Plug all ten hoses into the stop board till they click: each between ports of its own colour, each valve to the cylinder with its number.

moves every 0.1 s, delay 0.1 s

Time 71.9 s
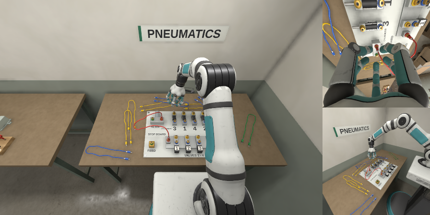C551 R528675409481597483418475449035t500475646i524492646m515520647r485520647l475492646e545563332

R557494481496523495500t500505500i495501500m497496500r504496500l505501500
R557496481495526494500t500503498i496501498m497496498r502497498l504501498
R557498481496528494500t500511495i485505493m491488493r508488493l513504493
R557499481496529493500t500501500i498501500m499499500r500499500l501501500
R556499480495531493500t500506497i491503495m495492495r506492495l509503495
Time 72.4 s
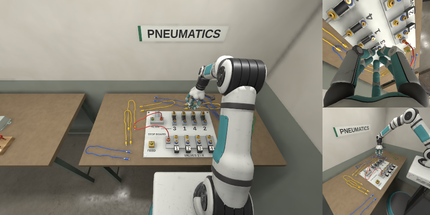C550 R559673399483597485402482496012t500485644i513496644m507510644r492511643l487496644e558555325

R556499480495532493500t500496502i505498503m504505503r497505503l495498503
R557499481495533493500t500497502
R557499481496534493500
R556500480496534493500r498502502
R555499480496534493500
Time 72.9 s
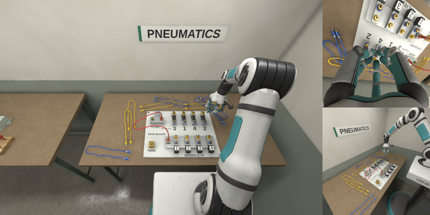C550 R591673389486598487418496557020t500482646i516494646m510514646r490515646l484494646e570552320

R555499481496534493500
R556500481496534493500
R556503481497534494500
R555508481497533494500
R553515481497531494500t500498500i503500501m501502501r499502500l497500501
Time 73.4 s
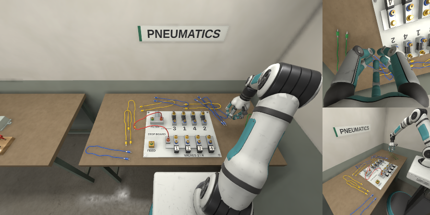C550 R622674379489599488471508595021t500481647i517494646m511514646r489515647l483494646e583554315

R549524483498530494500t500495500i506499501m503505501r497504500l494499501
R546531484498529494500t500494500i506498500m504505500r497505500l494498500
R542537485498526495500t500496500m503504500
R538540486499524495500
R535540488500521495500
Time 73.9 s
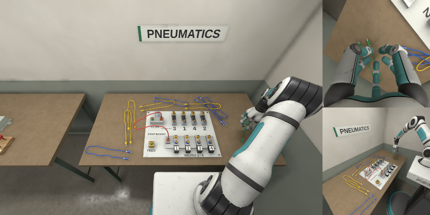C550 R648691370492599488526513596032t500476647i522493646m514519647r486519647l478492646e598566316

R531536489500517496500
R523527491500511498500
R514517494500506498500
R506507497500503499500
hold
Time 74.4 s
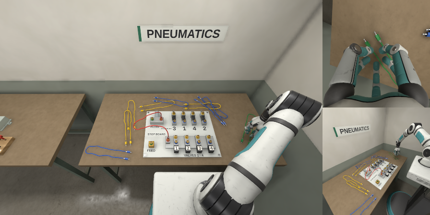C550 R661707366494599489549512587033t500476647i523492646m514520647r486520647l477492646e608580317

hold
hold
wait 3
R497498499
hold
hold
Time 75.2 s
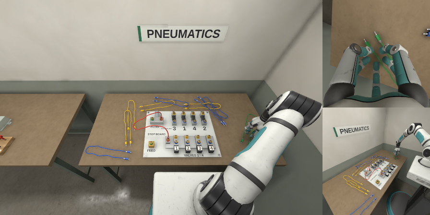C550 R661707366493599490549512586033t500476647i523492646m514520647r486520647l477492646e608581317

hold
R495506498500501499500
R490514496
R485520494500502500500
R485523494500503500500
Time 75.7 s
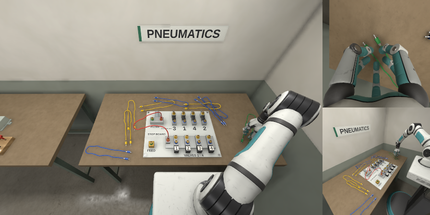C550 R659711365494599490550512586033t500476647i523492646m514520647r486520647l477492646e608581318

R486526494500503500500
R489526495
R493521497500501500500
R497514499
R499508499
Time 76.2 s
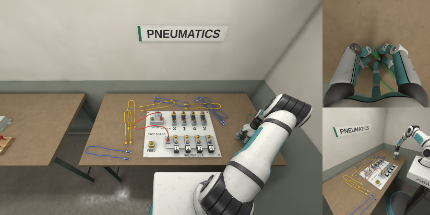C550 R653724363493599489553513584033t500476647i523492646m514520647r486520647l477492646e608587320

R499505499
R500503499
R499503498
R499503498
Rt500504500i497501501m498498501r502498501l502501501
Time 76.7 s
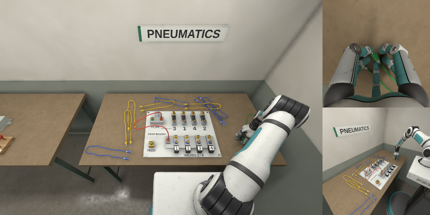C550 R654726364494599490553512584032t500475647i523492646m515519646r486519646l477492646e609589321

Rt500506500i496502501m497497501r502497501l504502501
Ri495502500r503497500l504502500
Rt500506499i494502499m496497500r503496500l506502499
Rt500507499i494502499m496497500r500501500l506502499
Ri495502500m497497500
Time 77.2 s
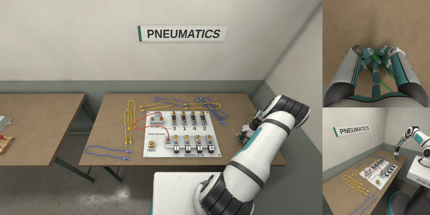C550 R654726364494599490553512584023t500480647i517494647m512515646r488516646l482494647e609589321

Rt500501499i495502500m500501500l505501500
Ri495502500l500499500
Ri495502500
R499503498500500500500i495502499l499500499
Rt500505498i496501497m497497499r502497499l505502498
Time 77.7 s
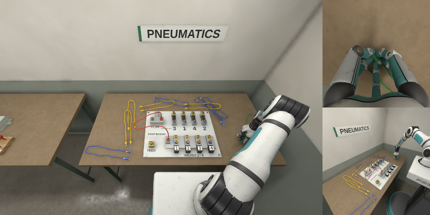C550 R654726364494599490553512584024t500480647i512496648m511515646r488517646l484495647e609589321

Rt500508496i492502494m495493496r505494496l510503495
Rt500511495i488503492m492490494r507490494l514504493
Rt500510495m493491494
R499500498i489503494m493493495
R499498499i490502494r507492495l512502494
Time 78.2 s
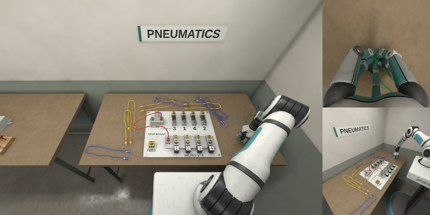C550 R654726363494599490553512584020t500482646i511498646m511512645r488515645l486497646e609589321

R499495499l512501494
R499492499
R499490499
R499491499
R500493499i489501494m492494495r508493495l513500493
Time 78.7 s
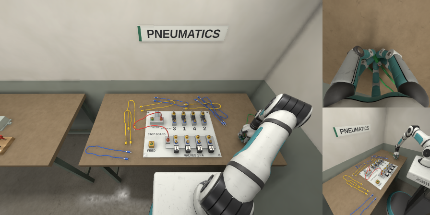C550 R653723363494599490553512584018t500483646i511498646m510512645r488515645l486497646e608587320

hold
R499498499
hold
Ri490501495r509494496
Rt500514492i480504487m486487488r514486489l522503486
R499497499t500522485i470507475m480478478r521477478l532506475
R499495499t500525483i466508471m478475474r522474474l536507471
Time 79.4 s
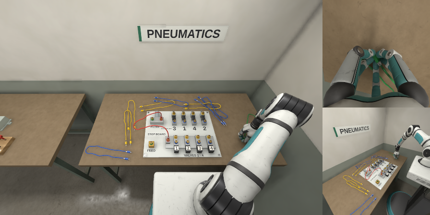C550 R653722363494599490553512584018t500484646i511498646m510512645r489514645l486496645e608585320

R499494499m478476475l535507471
R499493499r522476475
R499490499r523477476
R499487499t500519486i469508474
R499484499t500516488m479478476r524482478l531508474
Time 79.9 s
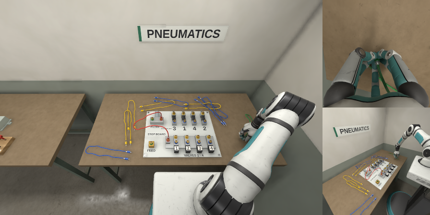C550 R653718363494599490553512584008t500492642i509498644m509510644r489509643l490496644e607582319

R499484499i469507474
R500486500r524483478
R499491500
R499495499r525483478
Rl531507474
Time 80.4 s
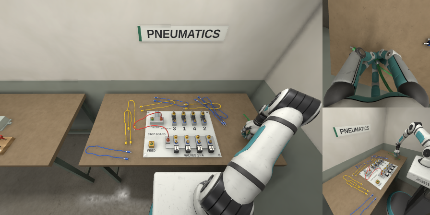C550 R653712363494599490553512584008t500492642i509498644m509510644r489509643l490496644e606578318

Rr525483478
Rm478478475
Ri469506474r526484478
hold
R497498499t500514490i472505478m480480479r525486481l528506478
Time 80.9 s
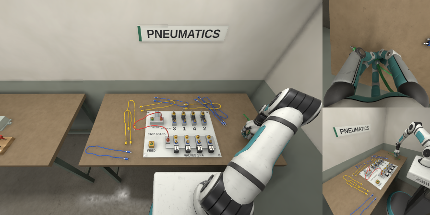C550 R653712363494599490553512584008t500492642i509497645m509509644r490510643l491496644e606578318

R488495500t500511493i475504483m482484483r522490485l525504482
R477492500t500509494i478503485m483486485r521492487l522503485
R464487501t500508495i480503487m484488487r519494489l520502487
R453484501t500507496i481503488m484490489r517494491l519501488
R448483501t500506496i482503488m484491489r516494491l518501488
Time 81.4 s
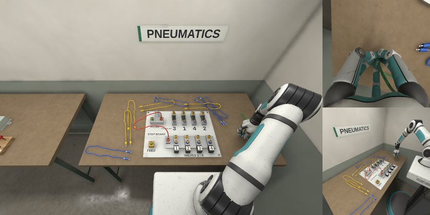C550 R644709363494599490553512584009t500491642i509496645m510509644r492513643l490496644e601572318

R447483501501499500500i483503489m484491490r515494491l518500489
R448483502502499500500t500506496m484492490r514494491l517500489
R448483504502499499500i484503490r514494492l517499490
R448484506503498499500t500506497
R448485508503498500500t500505497l516499490
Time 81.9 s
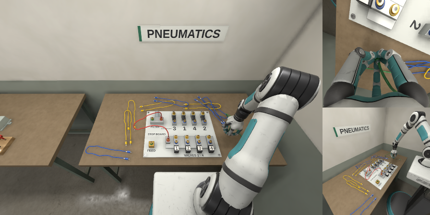C550 R615700365496600492552509585010t500490642i509496646m510509644r493514644l490496644e585557317

R448486510503498500500m485492490
R449486512503498499500r513494492
R449487514504498499500i485504490l516498490
R449487515504498500500m485493490
R450488515504497500500
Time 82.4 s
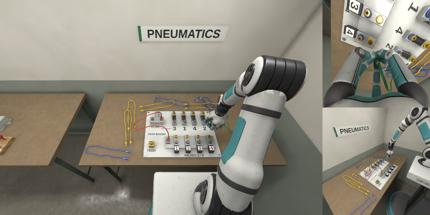C550 R586693372498600498549503587010t500490643i509496646m510509644r492514644l490496644e568548315

R450488515504497499500l516498491
R451488517504498499500
R452488521504498499500m485493491
R454489525504497499500
R455489527504497499500
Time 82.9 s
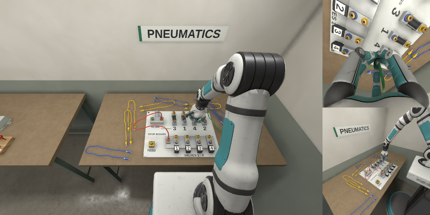C550 R559686382501600505545495589010t500490643i509496645m510510644r492514644l490496644e554545314

R457490530504497499500
R459490532504497499500
R461490534504498499500i485504491l516497491
R461490534504498499500r512493493
R461489533504497498500i485505491
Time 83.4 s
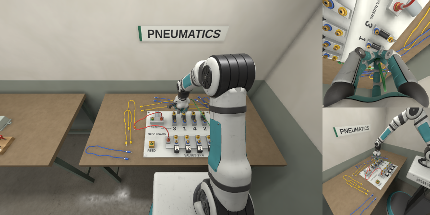C550 R535681400503599512540488591010t500490643i509496645m510510644r492514644l490496644e543549319

R459487527504498498500t500506497i482506488m489489491r507488492l515506490
R456485512504498499500
R453485497504498499500
R451490486503498499500r509488491l516505490
R451500482503498499500
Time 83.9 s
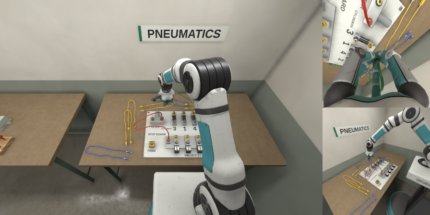C551 R510675410506598519536480591010t500491643i509497645m510510644r490512644l490497644e532552320

R455513482
R462525484501499500500
R474537489501499500500
R486542494
R494538497
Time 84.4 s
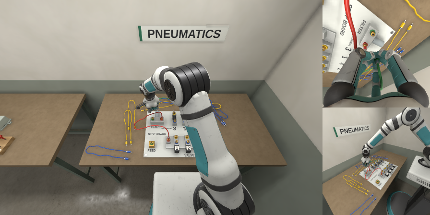C550 R488685403507597522533477591010t500491643i509497645m510510644r490512644l490496645e520557320

R498529498
R500520497
R501512497
R501504499
hold
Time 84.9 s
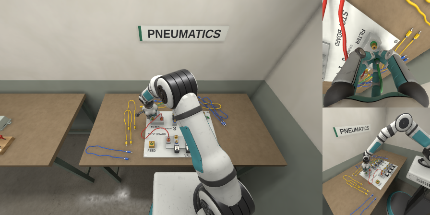C550 R486700401507597522533477591010t500491643i509497645m510510644r490512644l490496645e516565325

hold
R501499499
hold
hold
hold
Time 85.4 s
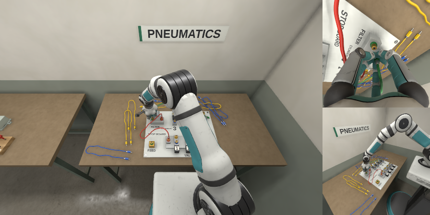C550 R485700402507597522533477591010t500491643i509497645m510510644r490512644l490496645e515566325

hold
hold
R503499499
hold
hold
